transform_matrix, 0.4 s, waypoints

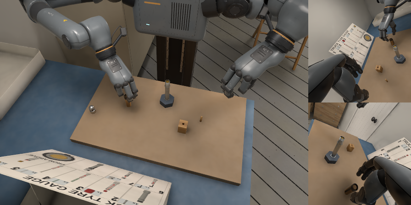R 407 -74 108, 1 2 -100, 64 77 2, 45, tips 16 16 124, 26 78 125, 6 77 125, -13 40 66. L 406 265 236, 4 -3 -100, -74 68 -5, 44, tips 17 -16 124, 26 -77 125, 6 -77 125, -13 -40 67. Camera 851 171 726, -55 -18 -81, -28 96 -3
right matrix: -0.767 0.642 0.011 0.407 0.642 0.767 0.015 -0.074 0.002 0.019 -1.000 0.108; gripper: 0.045; thumb: 0.016 0.016 0.124; index: 0.026 0.078 0.125; middle: 0.006 0.077 0.125; ring: -0.013 0.040 0.066
left matrix: -0.677 -0.735 0.035 0.406 -0.736 0.676 -0.033 0.265 0.001 -0.048 -0.999 0.236; gripper: 0.044; thumb: 0.017 -0.016 0.124; index: 0.026 -0.077 0.125; middle: 0.006 -0.077 0.125; ring: -0.013 -0.040 0.067

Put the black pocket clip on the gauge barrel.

right matrix: -0.765 0.644 0.010 0.407 0.644 0.765 0.013 -0.075 0.000 0.016 -1.000 0.102; gripper: 0.043; thumb: 0.016 0.019 0.124; index: 0.026 0.075 0.125; middle: 0.006 0.074 0.125; ring: -0.013 0.041 0.066
left matrix: -0.676 -0.736 0.035 0.406 -0.736 0.676 -0.033 0.265 0.000 -0.048 -0.999 0.236; gripper: 0.045; ring: -0.013 -0.040 0.066
